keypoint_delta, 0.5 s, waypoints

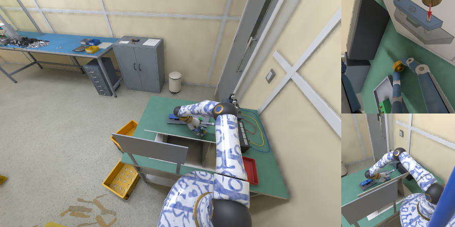R 240 740 478, 74 65 -18, -63 76 15, 91, tips 0 -119 121, 19 6 152, -21 7 151. Base. Head 11 49. Camera 766, 0 75 66, 100 0 0

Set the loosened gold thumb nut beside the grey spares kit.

R487501503490512503509489498t500500500i493499498m506501499 B500500500
